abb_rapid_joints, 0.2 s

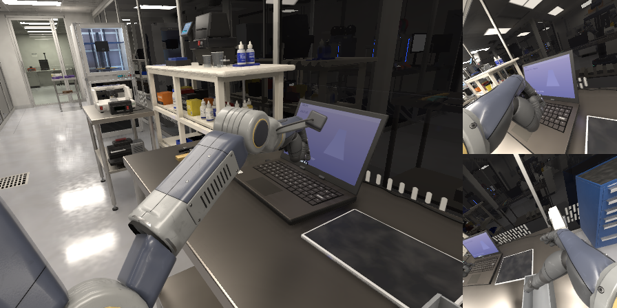R joints 20 36 -1 103 43 -89 45, 565 -185 230, 24 82 -51, 94 -33 -9, 96, tips 15 -12 123, 21 106 124, 4 106 125, -13 107 122, -28 104 102. L joints -33 41 48 88 -35 -45 20, 678 261 139, 57 4 -82, -67 -55 -50, 0, tips 21 -44 81, 18 -47 124, 6 -44 74, -10 -40 66, -22 -39 60. Torso joints 606. Camera 251 -147 363, 48 81 -35, 85 -52 -5
T_ROB_R: MoveAbsJ [20.0,36.3,-0.7,103.4,43.5,-88.9,44.5], vmax, fine, tool0;
T_ROB_R: g_MoveTo 96.0;
T_ROB_R: Set_thumb [14.9,-12.0,123.1];
T_ROB_R: Set_index [21.1,105.6,124.2];
T_ROB_R: Set_middle [3.9,106.3,125.3];
T_ROB_R: Set_ring [-12.6,106.7,121.6];
T_ROB_R: Set_little [-28.1,104.3,102.2];
T_ROB_L: MoveAbsJ [-33.0,41.1,47.8,87.5,-34.8,-45.0,20.4], vmax, fine, tool0;
T_ROB_L: g_MoveTo 0.0;
T_ROB_L: Set_thumb [21.4,-43.9,80.6];
T_ROB_L: Set_index [17.6,-46.8,124.2];
T_ROB_L: Set_middle [5.9,-43.8,74.4];
T_ROB_L: Set_ring [-9.7,-40.3,66.0];
T_ROB_L: Set_little [-22.4,-38.6,60.0];
Set_torso [605.9];

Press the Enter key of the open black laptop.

T_ROB_R: MoveAbsJ [20.0,36.5,-0.7,103.4,43.4,-89.0,44.6], vmax, fine, tool0;
T_ROB_L: MoveAbsJ [-35.2,40.9,48.5,94.2,-33.6,-50.3,17.3], vmax, fine, tool0;
T_ROB_L: Set_thumb [21.5,-44.6,81.2];
T_ROB_L: Set_index [17.4,-47.6,124.8];
T_ROB_L: Set_middle [5.9,-43.6,75.0];
T_ROB_L: Set_ring [-9.8,-40.4,65.9];
